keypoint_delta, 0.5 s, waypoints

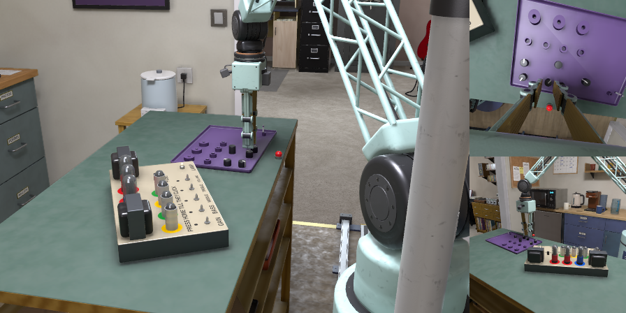R 41 530 1499, 0 100 -1, 22 1 98, 32. Base. Camera 595, 0 37 93, 100 1 0

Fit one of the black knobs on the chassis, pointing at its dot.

R500532498501501504501499504 B500500500
